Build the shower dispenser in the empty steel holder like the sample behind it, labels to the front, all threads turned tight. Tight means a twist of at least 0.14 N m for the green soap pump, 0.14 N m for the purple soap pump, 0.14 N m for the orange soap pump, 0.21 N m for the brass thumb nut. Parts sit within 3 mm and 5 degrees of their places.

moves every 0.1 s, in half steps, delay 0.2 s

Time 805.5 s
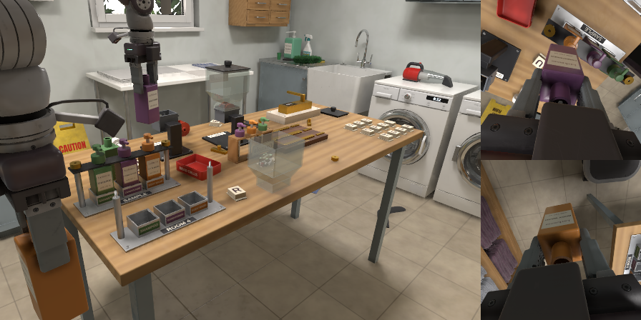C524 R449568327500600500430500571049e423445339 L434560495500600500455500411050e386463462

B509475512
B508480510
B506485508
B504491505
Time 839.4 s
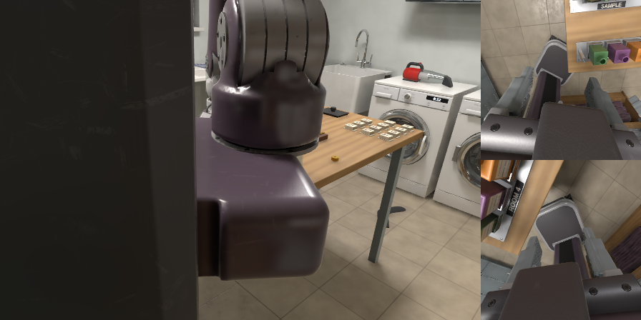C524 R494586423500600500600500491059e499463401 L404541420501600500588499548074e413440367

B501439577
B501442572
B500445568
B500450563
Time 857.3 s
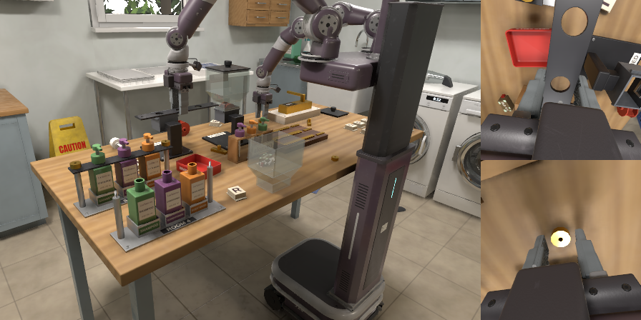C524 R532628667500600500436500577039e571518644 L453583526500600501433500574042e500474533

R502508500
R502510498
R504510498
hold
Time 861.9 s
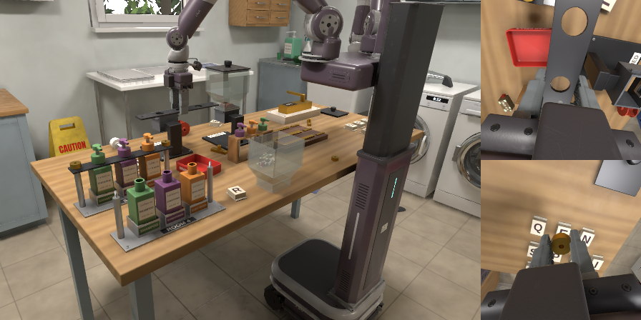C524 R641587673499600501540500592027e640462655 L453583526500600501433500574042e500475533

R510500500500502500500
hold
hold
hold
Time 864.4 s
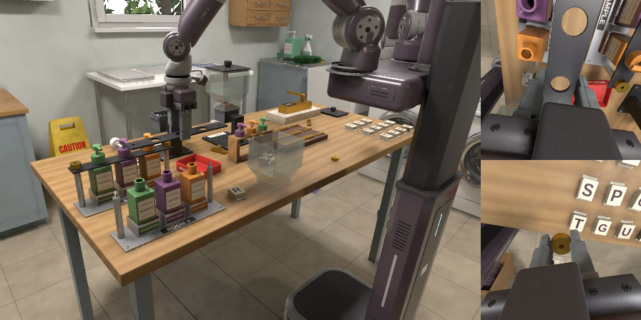C524 R655587615500600500544500590027e653462597 L463583466500600501433500574042e510475474

B456528501
B462524500
B470519500
B478514500
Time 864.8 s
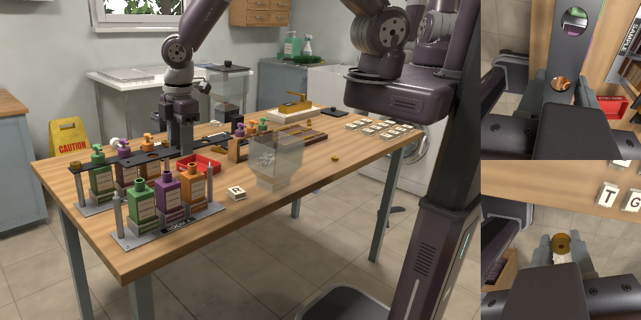C524 R659587590500600500544500590027e657462572 L468583441500600501433500574042e514475449

B486509501
hold
hold
hold
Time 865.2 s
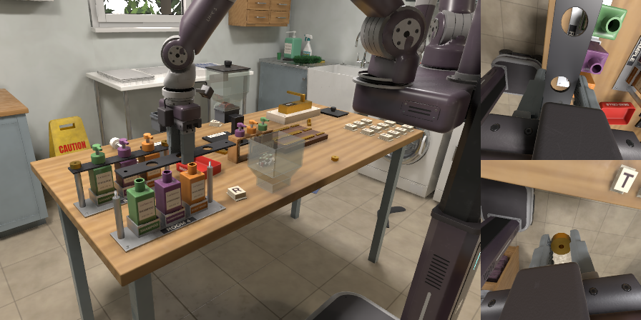C524 R661586577499600500544500590027e659462561 L470583428500600501432500574042e516475437

hold
hold
hold
R504496498 L504508496
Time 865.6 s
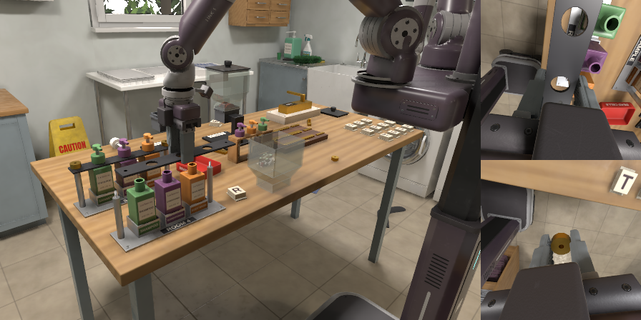C524 R661587579500600500544500590027e659462561 L469583430500600500432500574042e516475437

R506496504500502500500 L504520498
L504536498
L504546496
L504542494
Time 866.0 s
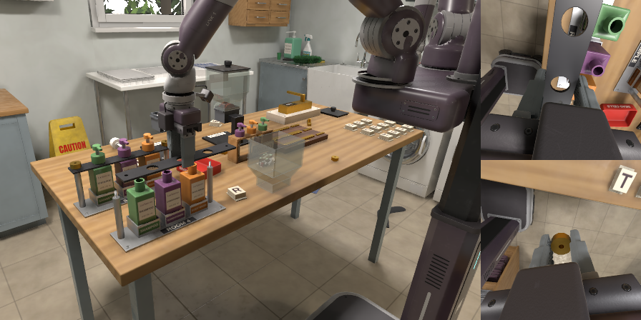C524 R661586579500600500545500590027e659462560 L470586429500600501432500574042e516476436

L504528496
L502512498
hold
hold
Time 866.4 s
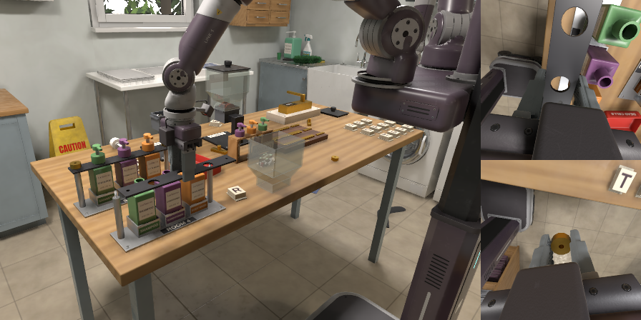C524 R661586579500600500545500589027e659462561 L470594428501600501432500574042e513482435

hold
hold
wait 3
L498498508
L488498516
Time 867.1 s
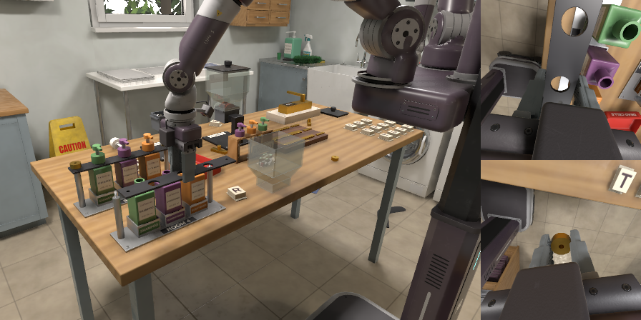C524 R661586579500600500545500590027e659462561 L470595428500600501432500574042e513483435

L474500530
L462500544
L456502550
L458506548
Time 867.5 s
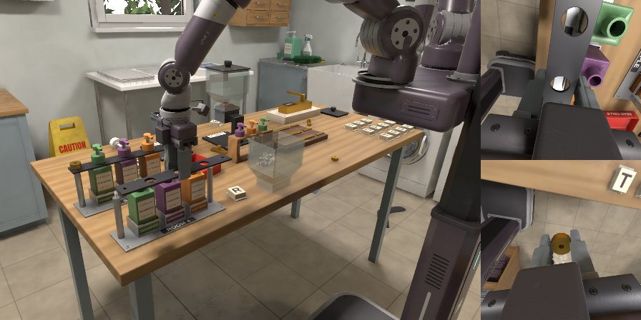C524 R661586579500600500545500590027e659462561 L467595431501600500432500574042e512484438

L472510532
L486512516
L498506504
hold
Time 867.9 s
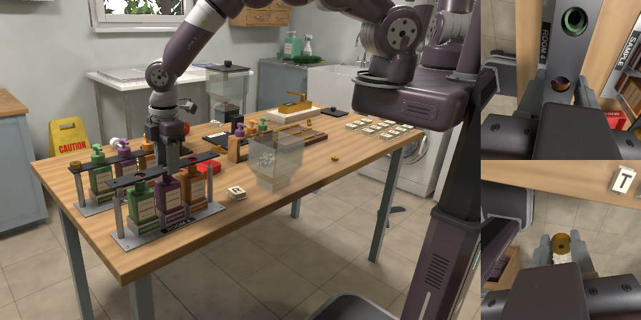C524 R661586579500600500545500590027e659462561 L459597441501600500432500574042e509490444

hold
L502498500
L502500500
L502504498
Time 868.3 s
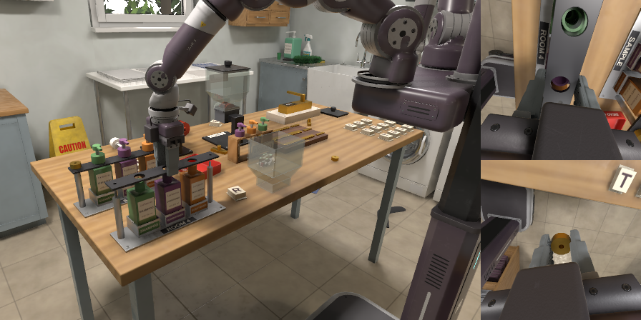C524 R661586579500600500545500589027e659462560 L458598441500600500432500574042e508491444

L502506498
L502508498
L502508500
L502510500
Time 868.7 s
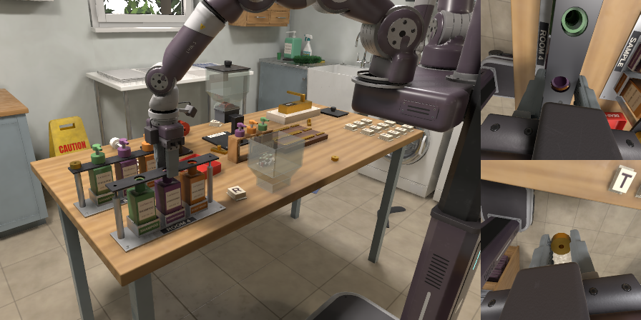C524 R661586579500600500545500590027e659462561 L458599441500600500432500574042e508492444

L502510500
L502510498
L502508498
L502508498
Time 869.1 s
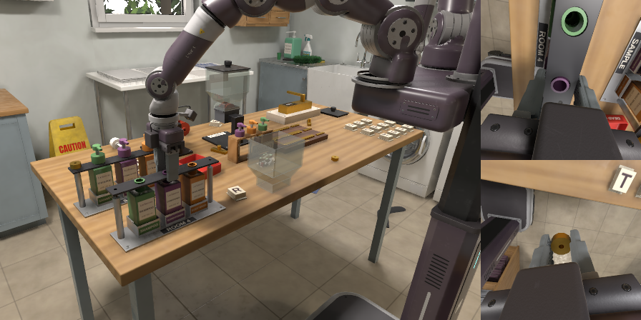C524 R661586579500600500545500590027e659462561 L458602441500600500432500574042e507494444

L502510500
L502510500
L502508500
L502508500
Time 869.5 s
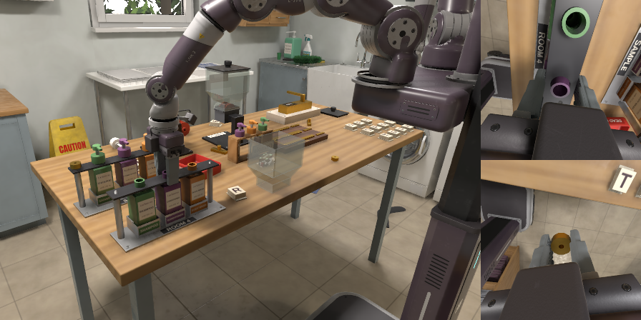C524 R661586579500600500545500590027e659462561 L458604441500600500432500574042e507497444

L502498500
hold
hold
hold
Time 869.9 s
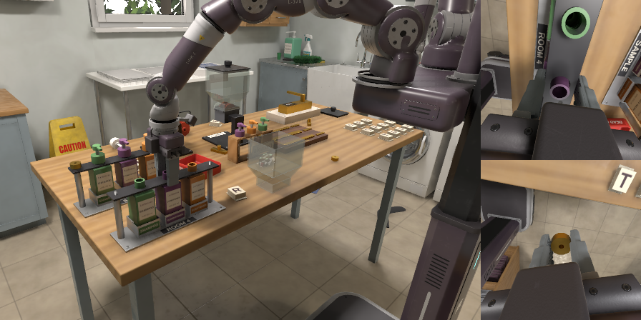C524 R661586579500600500545500590027e659462561 L458605442500600500432500574042e507498444

hold
hold
L502498500500500500516
hold
hold
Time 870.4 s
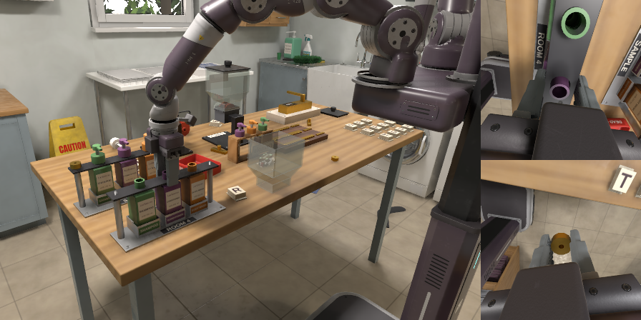C524 R661586579500600500545500590027e659462561 L458605441500600500432500574042e507497444

hold
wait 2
L502486498
L502472498
L502448498
